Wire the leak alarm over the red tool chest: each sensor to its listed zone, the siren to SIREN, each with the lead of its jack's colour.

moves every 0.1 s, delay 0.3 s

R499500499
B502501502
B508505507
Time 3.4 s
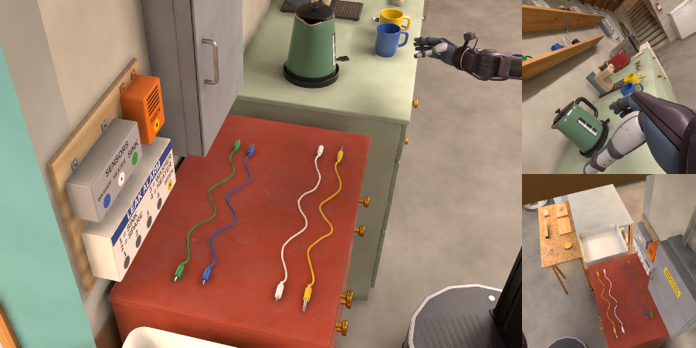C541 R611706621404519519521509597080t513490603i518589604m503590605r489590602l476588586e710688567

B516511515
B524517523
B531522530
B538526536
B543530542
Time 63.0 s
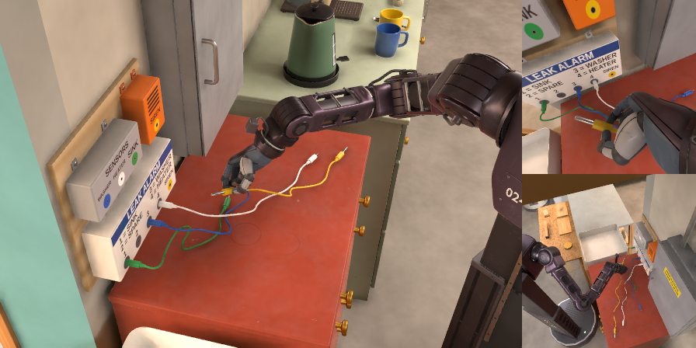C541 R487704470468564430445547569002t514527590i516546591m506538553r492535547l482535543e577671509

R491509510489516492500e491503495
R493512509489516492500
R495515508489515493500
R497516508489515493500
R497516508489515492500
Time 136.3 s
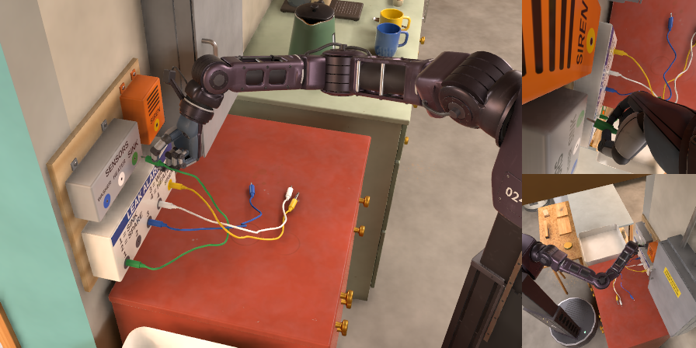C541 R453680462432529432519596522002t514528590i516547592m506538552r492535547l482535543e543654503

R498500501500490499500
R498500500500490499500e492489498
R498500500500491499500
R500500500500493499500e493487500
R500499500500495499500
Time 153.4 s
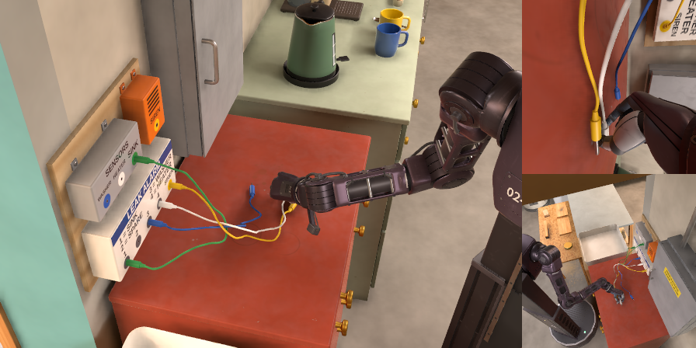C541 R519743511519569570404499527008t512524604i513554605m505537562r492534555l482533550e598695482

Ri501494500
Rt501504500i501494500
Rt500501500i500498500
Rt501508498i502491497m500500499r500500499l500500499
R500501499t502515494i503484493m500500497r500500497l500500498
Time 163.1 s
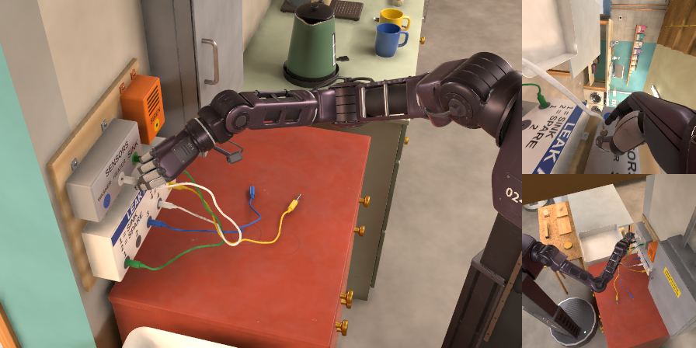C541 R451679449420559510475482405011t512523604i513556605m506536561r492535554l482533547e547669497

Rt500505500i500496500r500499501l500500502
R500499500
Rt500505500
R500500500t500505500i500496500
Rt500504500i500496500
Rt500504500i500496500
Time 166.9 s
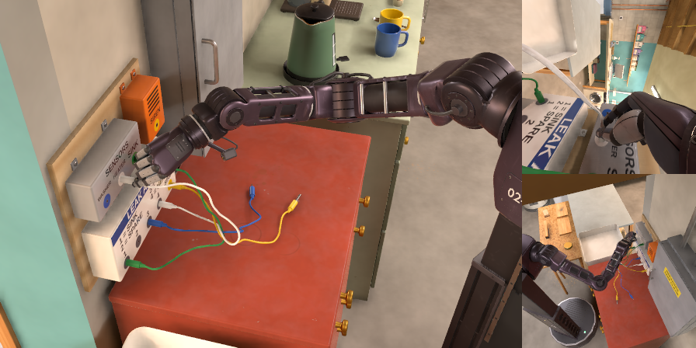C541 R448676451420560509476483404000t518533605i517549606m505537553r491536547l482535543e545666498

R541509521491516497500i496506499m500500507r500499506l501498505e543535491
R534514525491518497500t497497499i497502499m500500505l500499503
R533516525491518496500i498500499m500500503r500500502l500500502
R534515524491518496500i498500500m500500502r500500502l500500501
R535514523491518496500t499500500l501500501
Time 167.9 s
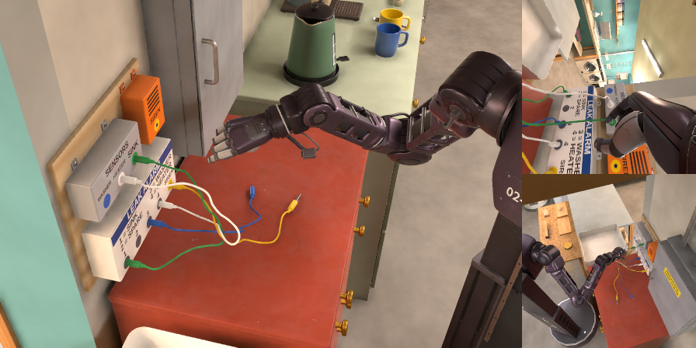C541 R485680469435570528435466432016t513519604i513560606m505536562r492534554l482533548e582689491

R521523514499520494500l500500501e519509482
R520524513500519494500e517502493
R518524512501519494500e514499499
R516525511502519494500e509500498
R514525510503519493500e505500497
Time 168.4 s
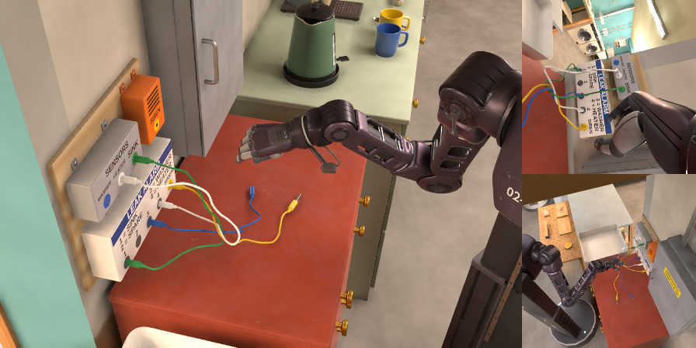C541 R498691479453577542414469460016t513519604i513560606m505536562r492534555l482533549e595696479

R512525509504518493500e501505489
R511526508504519493500e498509479
R511527508504519493500e496512472
R511526507504518493500e494512467
R511526508504518492500
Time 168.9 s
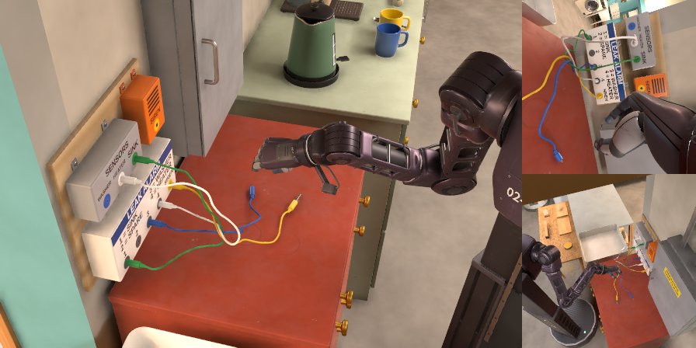C541 R506703486477579556403480489016t513519604i513560606m505536562r492534555l482533550e600696477

R511526508504518492500
R511527509505519493500e489507471
R511527508505518493500e489506472
R510526507504516493500
R509525507503514494500
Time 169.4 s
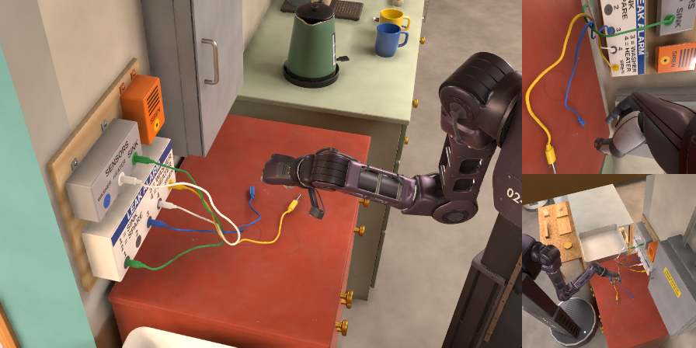C541 R513716491506576564402492519016t513519604i513560606m505536562r492534555l482533550e597702463

R508526509502511496500
R508526509502507497500
R506522507501503499500
R504516504
R502509502
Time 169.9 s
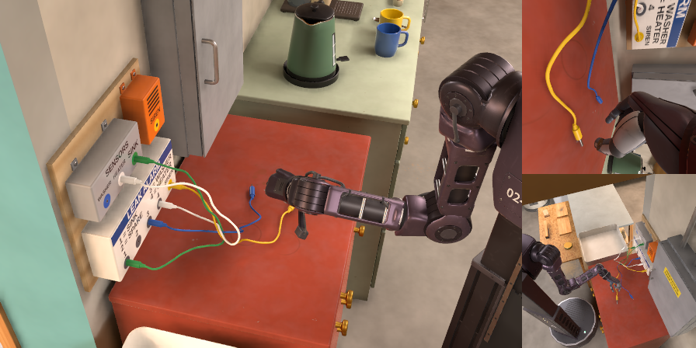C541 R518730495531571564410500544016t513519604i513560606m505536562r492534555l482533550e592704454

hold
hold
hold
hold
hold
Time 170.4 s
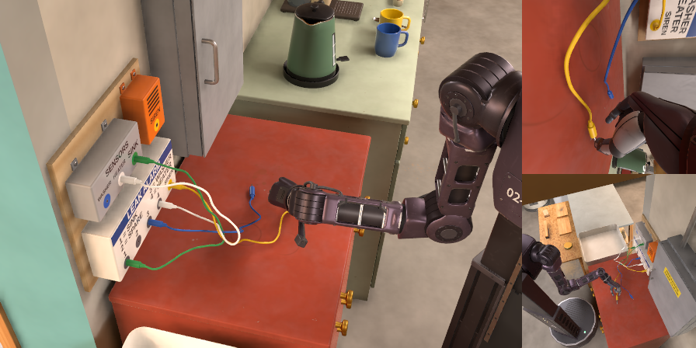C541 R520737498534570563412500547016t513519604i513560606m505536562r492534555l482533550e593704454

R499499499
hold
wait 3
Re500499510
R500499499e500497519
R501502501t500504500i500494500e500497520
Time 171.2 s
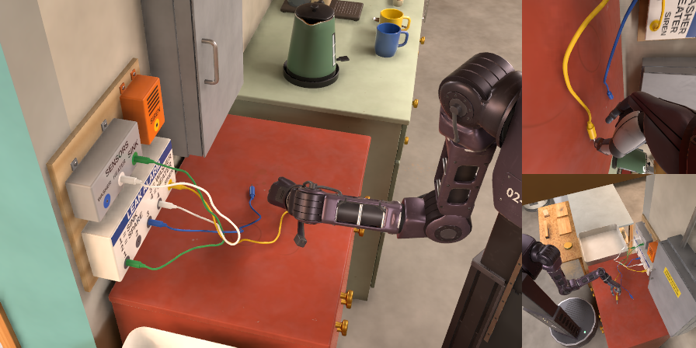C541 R519737498533570563411500547016t513519604i513560606m505536562r492534555l482533550e593704454

R502511503e501499508
R503517504t500504500i500494500
R503516503t500504500i501494500
R502511501501500500500i501494500
Rt500503500i501494500
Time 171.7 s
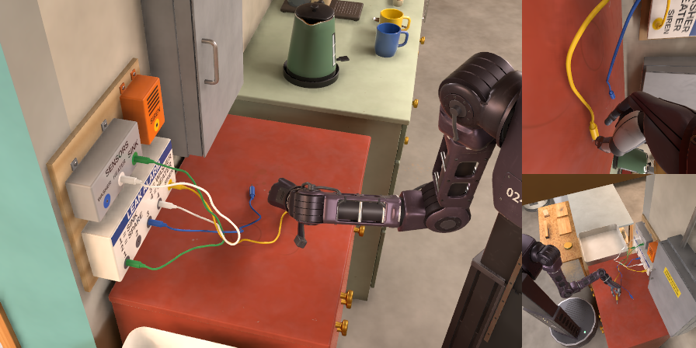C541 R520740499533570563412500547011t513522604i513555606m505536562r492534555l482533550e593703460

R500502499t499504500i500494500
Rt500504500i501493499
Rt500504499i501493498
Rt501511496i502487494m500500498r500500498l501500498
Rt502518493i503481491m500500497
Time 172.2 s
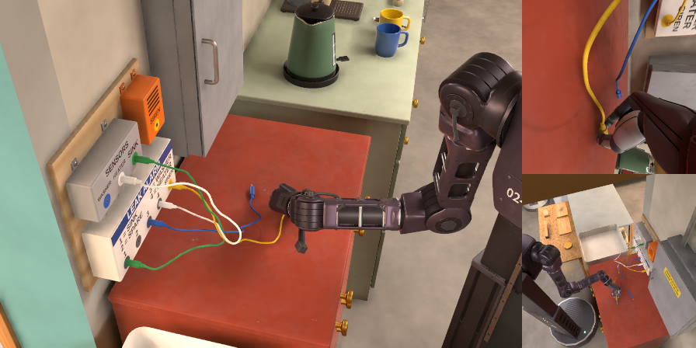C541 R520743500533569564411500547004t512526605i513549606m505536562r492534555l482533550e593703459

Rt503519493i504480491r500500497
R501498498t502519493m500500497l501500498
R500491498m500500497r500500498
R500480499499498500500t503515495i503484493r500500498l500500498
R502471498499494502500t502509497i502490496m500500497r500500498l500500498
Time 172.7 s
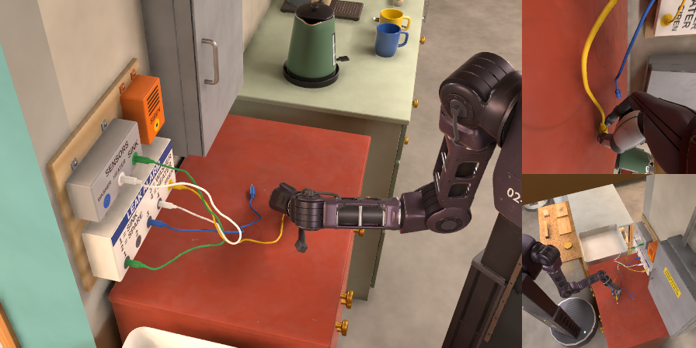C541 R520743500533569564412499547001t512528604i514547606m505536559r492534553l482533548e593703460

R505467496498489504500t502508498i501491497r500500498
R506468495497485505500m500500498r500500498l500500498
R506473495496482506500t502510497i500489496m500500498r500501498e530487525
R506477495496481506500t502511497i501489496m500501498l500501499e531480538
R506478495496481506500r500501499l500501499e530474546
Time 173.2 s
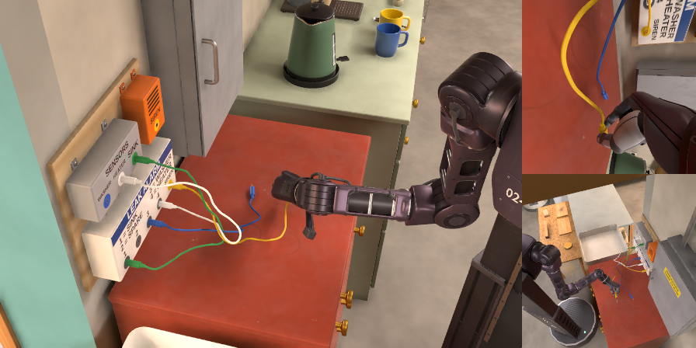C541 R521732499524572565407497537003t513527604i514547606m505537555r492533550l482533545e598702462

R507479495496481506500t501513496i502488495r500501499e528469547
R507480494496481507500t502515495i503486494l500501499e526465546
R506481494496481507500t502517494i503484493e524465539
R506481494496481506500t502518493i503482492r500501499e523465531
R506480495495481506500t502519493
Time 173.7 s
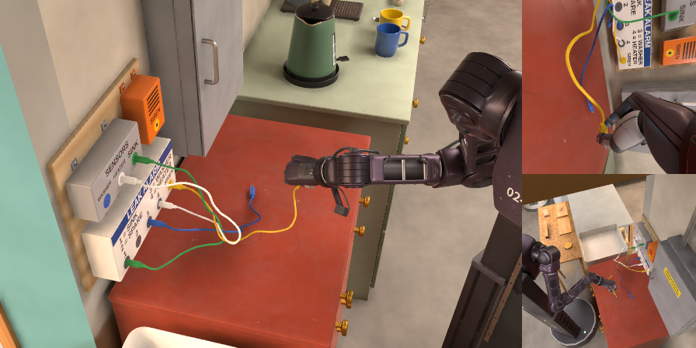C541 R523720497495577563401489506003t513527604i513547606m505538553r492535548l482534543e613692480

R505480495496481506500t502513496i501487495
R504480496496481506500t501509498i501491497e518465520
R503480496496481506500e514464519
R501481495496481506500e511467517
R499481495497481506500t501510497i501489496e509477509
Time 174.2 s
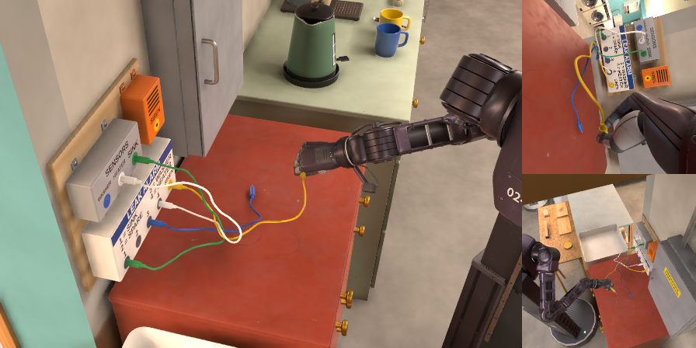C541 R525711494468579551406478475003t513527604i514547606m505538553r492536547l482535543e624674495

R496481495498481505500t501511497i502488496e507490501
R493481496499482505500t501509497i502490497e502497500
R488480496499481505500e494498506
R483479496500481505500e486497512
R476478495501480505500e476495519
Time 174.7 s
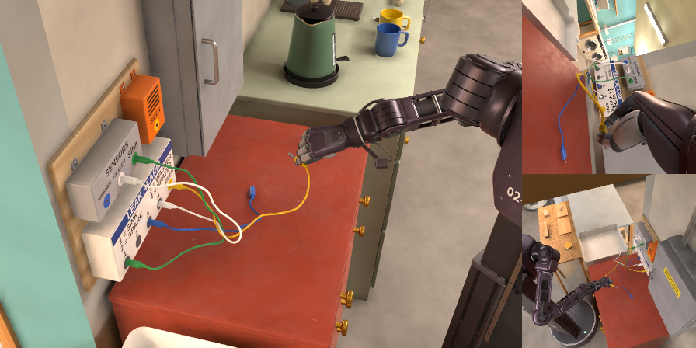C541 R524701492447578533421468448003t513527605i513548606m505538553r492536547l482535543e630661501

R469479494503480504500e466499521
R459479493506481503500e454510518
R450479493508482502500e444523511
R445481493509485502500t501511497i501488496e436527505
R445483495509487501500t501513496i502486494e433524500
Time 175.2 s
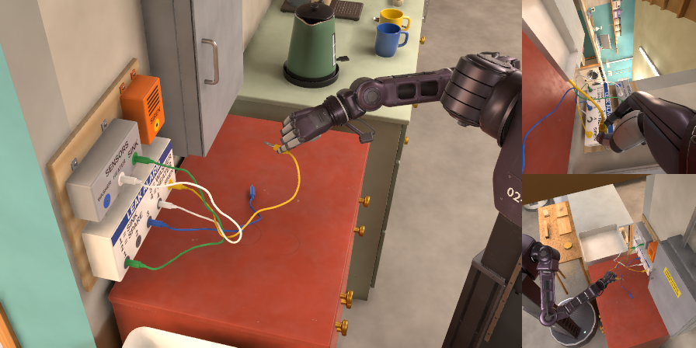C541 R513691491433573515445464425003t514527604i514548606m505538553r492536547l482535543e621660507

R447483495510488501500t501514495i502485493e433513500
R450484496509489501500t501517494i503483492
R455487497508490501500t502519493i504482492
R461490499506493501500i503481492
R468493501504496501500
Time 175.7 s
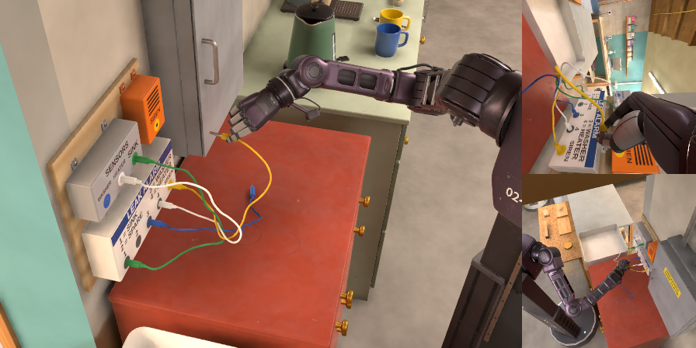C541 R486682488429570508466476409003t514527604i513547605m505538553r492536547l482535543e590670510

R474496502t502516494i503484493
R481499503501499500500t502510497i501489496r499501500
R486499502t502508498i500491497
R492499501
hold
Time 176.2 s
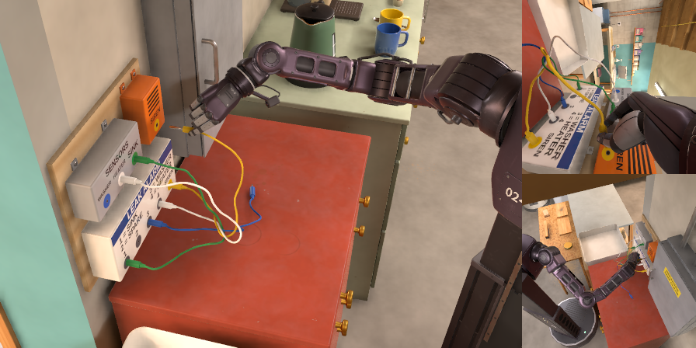C541 R468678489427568506475483405002t513527604i515547606m505538553r492536547l482535543e570665511

hold
hold
hold
R501500498
R501501498
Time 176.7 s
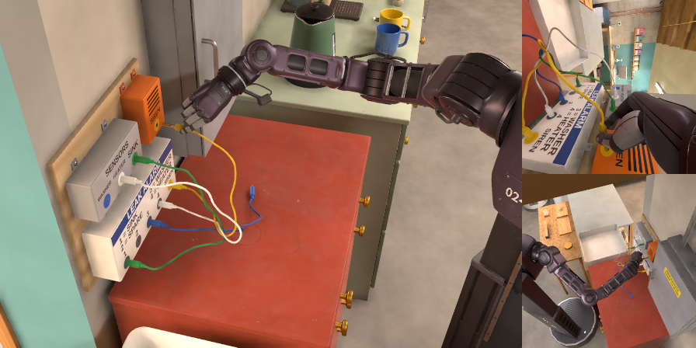C541 R465678490427568506476483404003t514526604i513547606m505538553r491536547l482535543e565664510

hold
hold
Rt500510497
hold
hold
R498499498500498499500t501510497i502490496
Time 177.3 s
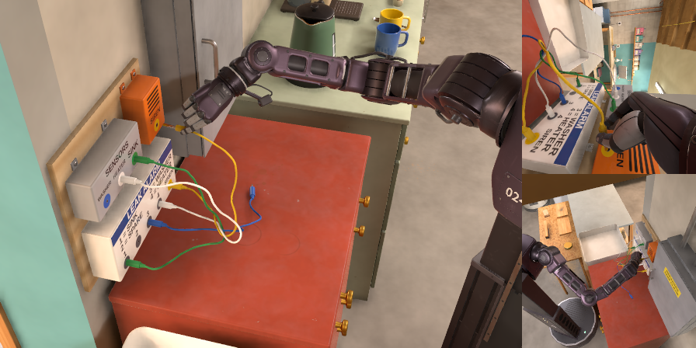C541 R465679490427568506476483404003t514526604i513547606m505538553r491536547l482535543e566664510

R496498498499497498500
R495497498499496497500t501511497
R496497498500496498500
R495498499500497499500
R495499500
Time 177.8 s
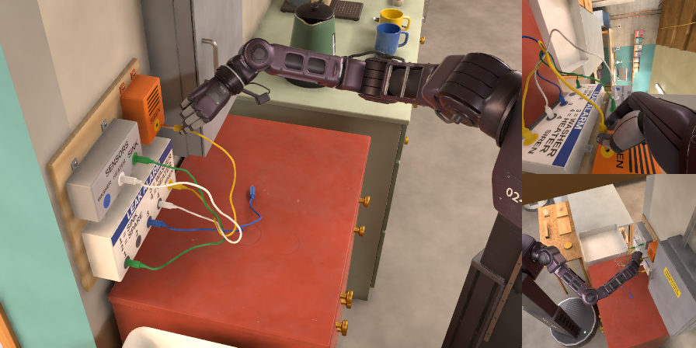C541 R464678489428570504478482404003t513527604i514547606m505538553r491536547l482535543e564663510

R493499500
R493499500
R493500501
R494500500
R495500500
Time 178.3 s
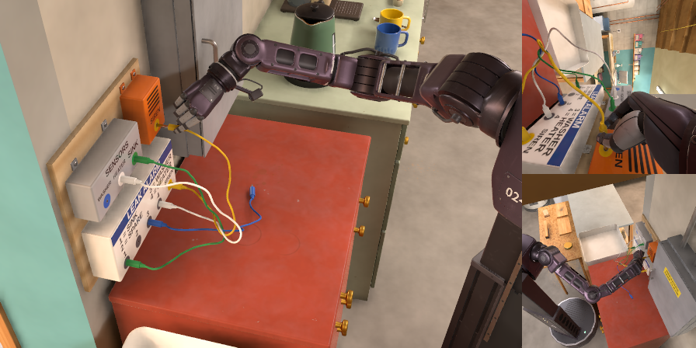C541 R461678490429571501481482403003t513527604i514548606m505538553r491536547l482535543e560661510

R495500500i501488496
R494501500t500514496i502486495
R493501500t500516494i503484493
Rt500518493i504482492
Rt500520492i502480490
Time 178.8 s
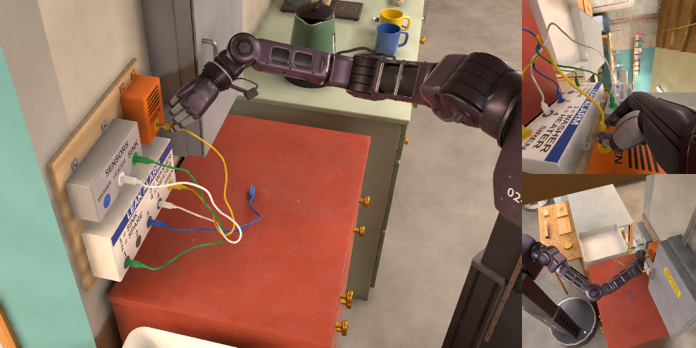C541 R459678490429571501481483403003t515527604i513547606m505538553r491536547l482535543e557660509

Rt500521491i503478489
hold
hold
R500500499t500511497i502489496
R501499498t500500501i501500500
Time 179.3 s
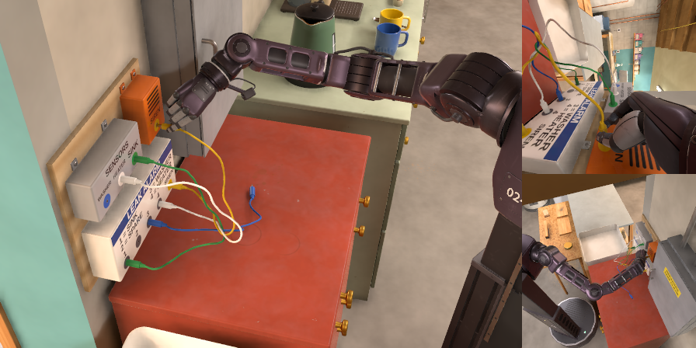C541 R458678491429571501481483403002t514528604i513547605m505538553r491536547l482535543e556660508

Rt500498500i500502500
Rt500496500i499504500
R503501498501502503500t500495499i499508499m500500502r500500501l500500501
R507501497501503506500t499495500m500499504r500498505l501498502
R510502497502504508500t499500500i500504500r500499503l501498504
R511501497502504508500m500499506r500498505l500499503
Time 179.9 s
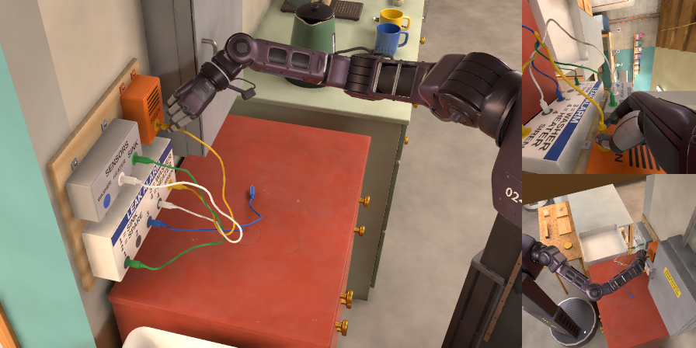C541 R458678491429570501481483403007t514524604i513550606m506538553r491536547l482535543e557660509

R509501497502504507500r500499504l500500502e517509501
R506500497501503506500m500500504l500500503
R503500497
Rm500500502r500500501
Rr500500501l500500501
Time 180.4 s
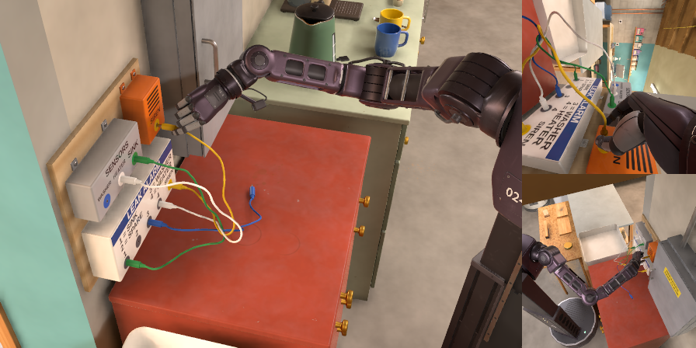C541 R462678490421561508476483404010t513523604i513556605m506536560r491534554l482533547e565666509

hold
R501500499l501500501
R500500499t500504500i500495500
hold
R499500499t499504500i500495500
Rt499504500i500494500
Rt499504500i500495500
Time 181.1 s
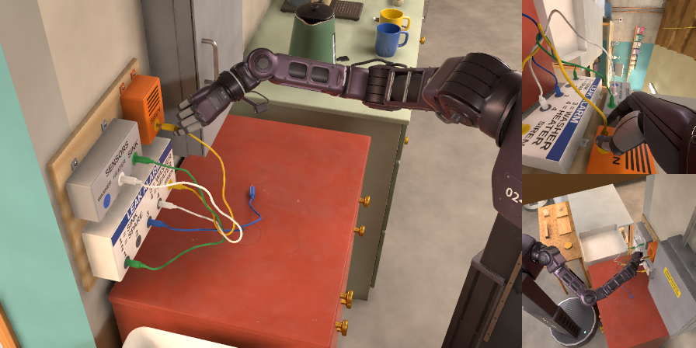C541 R462679490420559509476482405009t513524604i513555606m506536562r491534555l482533550e566667509

Rt500504500i501494500
Rt500504500i501494499
hold
R499500499t501509497i502490496m500501498r500500499l500500499
R497499500t502514495i503485494m500500497r500500497l500500498
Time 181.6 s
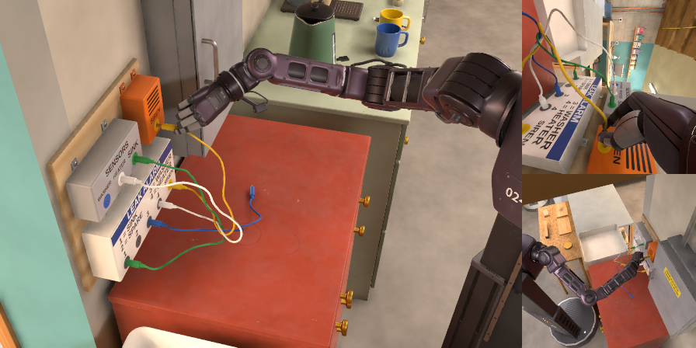C541 R462679490420559509476482405000t512530605i513547606m506536562r491534555l482533550e566667509

R496499500t502515495i503484494
R494500500t501516494i501483493m500500497l501500498
R493501500m500500497r500500498l501500498
R491501501r500500498
R490501501m500500497r500500498l500500498
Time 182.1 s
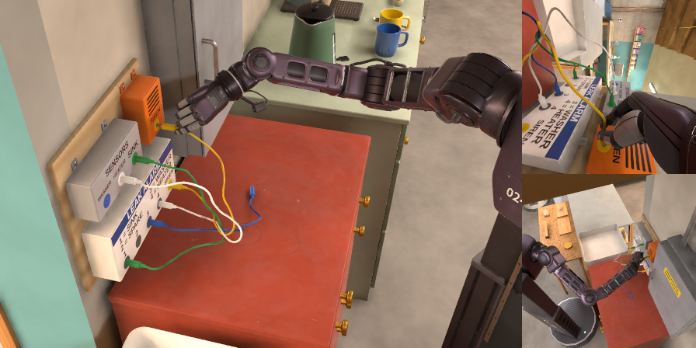C541 R462678490420560509476482405000t514531605i518545606m506536560r491534553l482533548e565666509

R488500502r500500498l500500498
R488500502
R487500502m500500498r500501498l500501498
R487501502
R489500502
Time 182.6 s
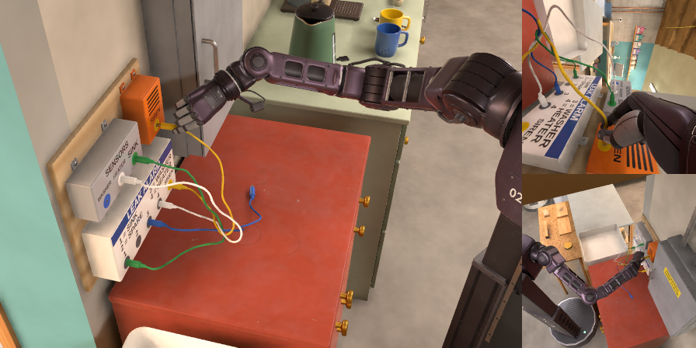C541 R460679491420560509476482405000t515532604i516544606m506536556r492534551l482533545e563666508

R491499501m500501499r500501498l500501499
hold
hold
R497497500r500501500
R504492499500500500500t498508497i500490496m500500502r500500501l500500501
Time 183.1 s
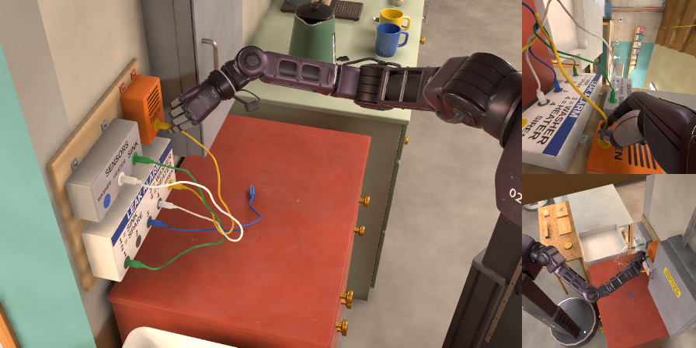C541 R458679491421560509476482404000t515532604i516544606m506537554r492535548l482534543e560665507

R515483497t498497499i498504499m500500505r500499505l501499505
R528475496499501500500t497488500i497513499m500501506l500499504
R546480496497505500500t498488500i498514499m500500505r500499506l500498505
R556496497493510499500m500500502l500499503
R555509500490514498500t500496500m500500502e558517498
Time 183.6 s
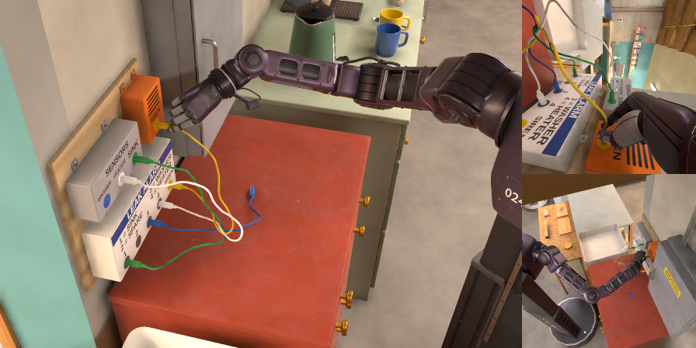C541 R459677491421561509476482404000t515530604i515546606m506537555r492535549l482534544e563665509

R549516503489516497500i500501500r500500501l501500501
R546519504489517496500m500499503r500500501
R545520504489517496500l500500501
R541521504491518496500m500499501
R535525504493519496500
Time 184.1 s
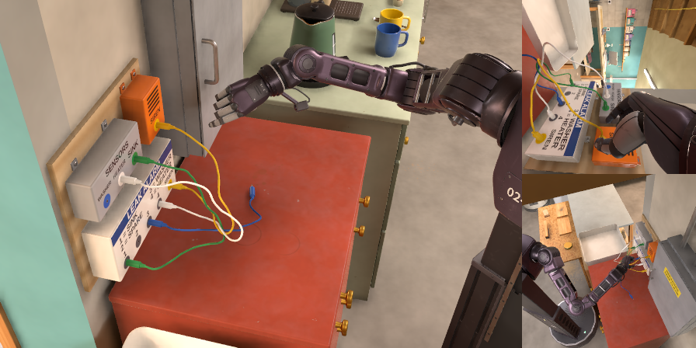C541 R484676492425564515459472413017t513519604i513560605m506538561r492534555l482533549e588671510

R524528504496519495500
R516531505499519494500e512528464
R508533506501520493500e501531461
R502534506503519493500e492530461
R497535506505519492500e484528461
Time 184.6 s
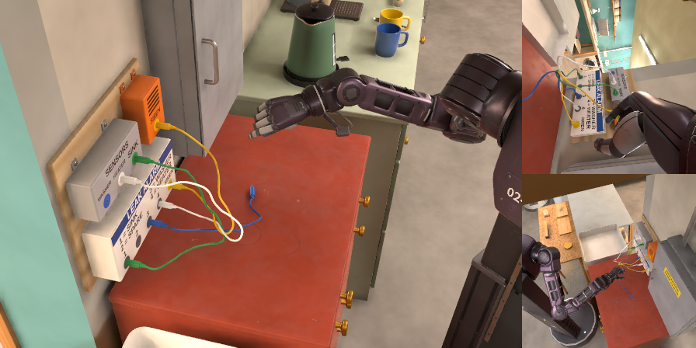C541 R503687495436572528433465435016t513519604i513560605m506536562r492534556l482533550e609681497

R493535507507518491500e478526461
R490535507508518491500e473524462
R488536507508518491500
R488535506508518492500
R488535507508518492500
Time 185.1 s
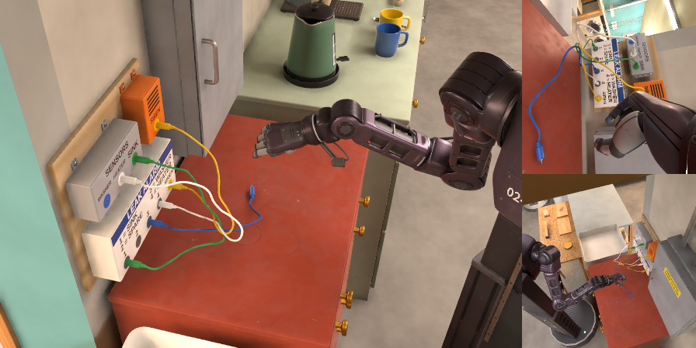C541 R505705500458576549412477459016t513519604i513560605m506536562r492534556l482533550e605695478

R489534507507516492500
R490533507507515493500
R493531508505511495500
R496530508504507496500
R498523508502503498500
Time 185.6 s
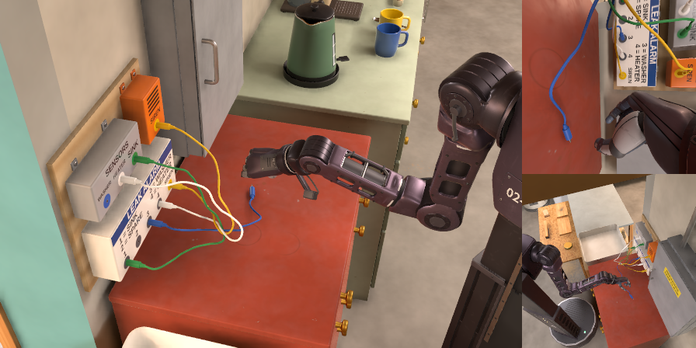C541 R500723504486573567401494486016t513519604i513560605m506536562r492534556l482533550e590703460

R500517506
R501509503
hold
hold
hold
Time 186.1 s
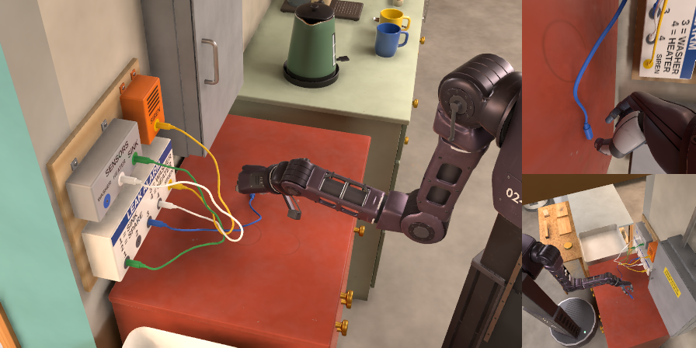C541 R498736508498570572400500497016t513519604i513560605m506536562r492534556l482533550e583704454

R500499499
Re504498515
Re510495531
Re512492542
Re510489545
Rt500502500i500499500e506486544
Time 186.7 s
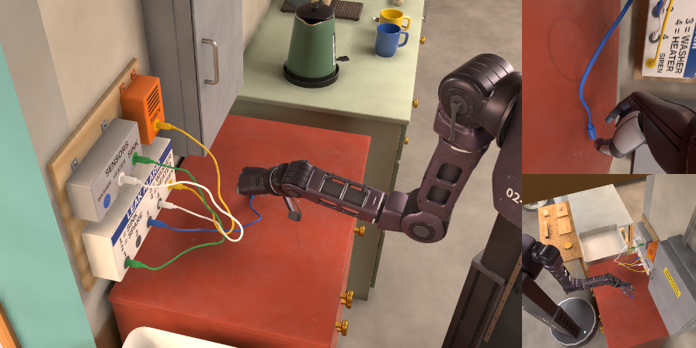C541 R498737508498570572400500497016t513519604i513560605m506536562r492534556l482533550e584704456

R500506502t500504500i500496500e502488533
R500515505t500504500e498494516
R500518505t500504500i500496500
R499514503t500504500i500496500
R499508500i500496500
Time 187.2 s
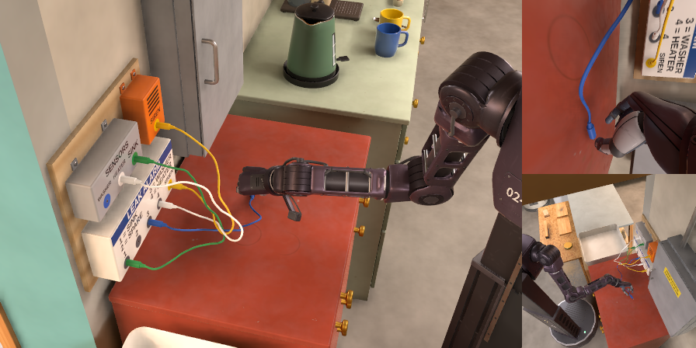C541 R498737509498569572400500497014t513521604i513559605m506536562r492534556l482533550e588699475

R500503499t500503500i500496500
Rt500503500i500496500
Rt500504500i500495500
Rt500504500i501494500
R501501499500500500500t500504500i501493499
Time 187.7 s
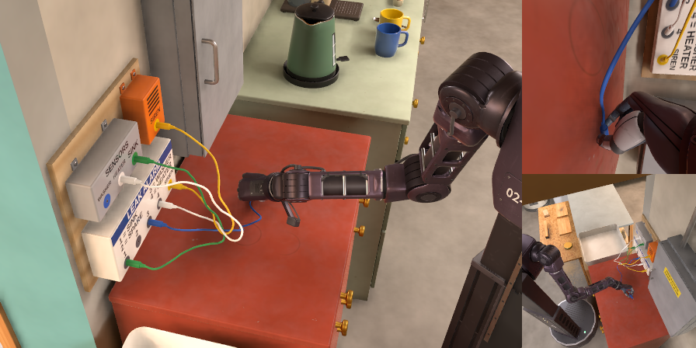C541 R497743511498570572400500497006t512526604i513553605m506536562r492534556l482533550e587699476

Rt500504499i501493498
Rt501511496i502487495m500500498r500500498l500500498
R501495500t502517493i504480491m500500497l501500498
R501486499t502518492i504480491r500500497
R503473495500497501500t502514495i503485494m500500497l501501498
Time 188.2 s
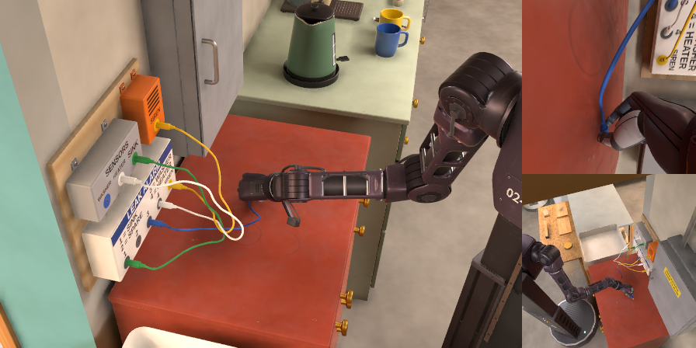C541 R497743511497570572400500497002t512529605i513551606m506536562r492534556l482533550e587699476

R509466489500492501500t501509497i501491497r500500498l501500498
R515466481499486501500t501508497i501492497m500500497r500500498l500500498
R519470475498482502500t501511496i501490496r500500498l500500498
R520475472498481502500t502513496i502487496m500500497r500500498l500500498
R521477471498480502500t502515495i503486495r500500498
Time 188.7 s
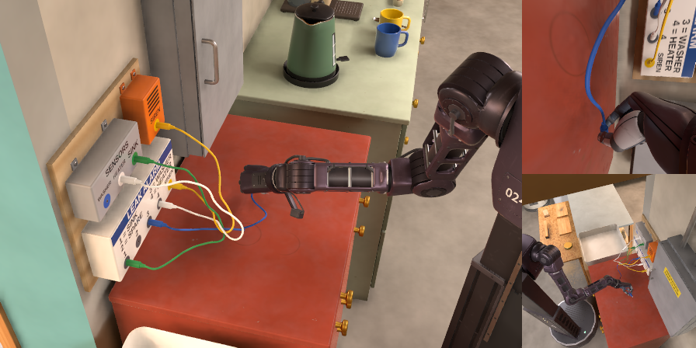C541 R499735509494570571400499492001t512529604i514549605m506537558r492534552l483533547e591697479

R519480470498480502500t502516494i503484493m500500498r500500498l500500498
R518481468498479503500t502518493i503482492m500500498r500501498
R516482464498479503500i502482492m500501498l500501499
R514483461498479502500t503518493
R510486456498480502500r499501499
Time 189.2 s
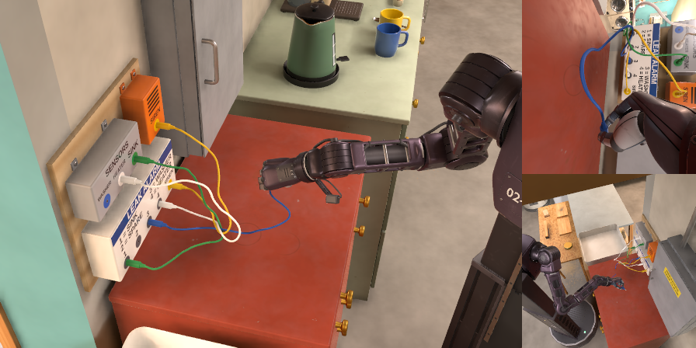C541 R508722496470571563408495461001t513529604i514549606m506537555r492534549l482533545e607688490

R508488453498480502500
R505489448498479503500
R503490446498479503500t506517493i499481491r500501499l500501499
R499488444498480502500
R495486444498481502500
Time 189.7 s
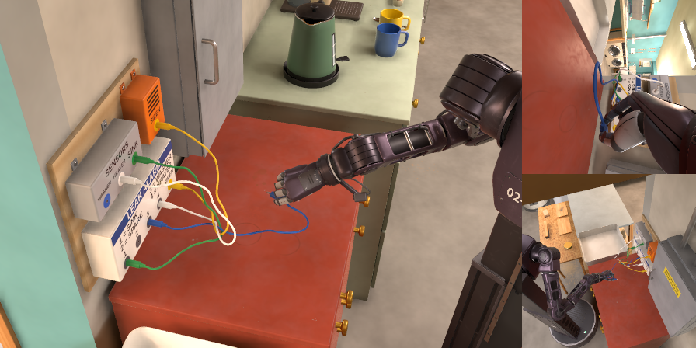C541 R513714476447571546427490432000t511530603i518549606m506538553r491535548l482534543e614678498

R488483446499482502500t505518493i503483493
R482479448498484502500
R475475453499487501500
R470472457499489501500t500516494i503485494
R465470463499491501500t498512496i502488496
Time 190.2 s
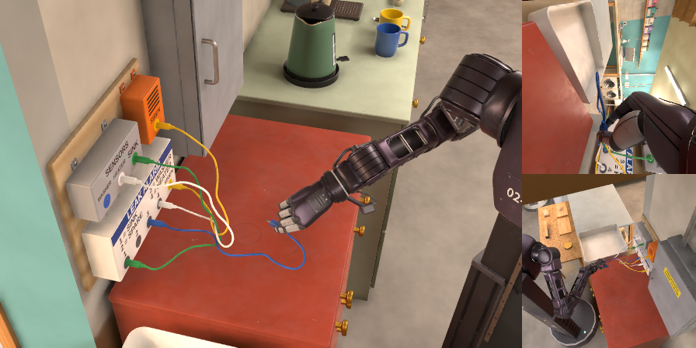C541 R512708449432570524454485413001t516529604i513549605m506538553r492536547l482535542e602679502

R461470469499492501500t497507498i501492498
R456471478499493501500i501492497
R451473487499495500500t500509497i502490496
R448476498499497500500t501511496i502488495
R447479506t501514495i502486495
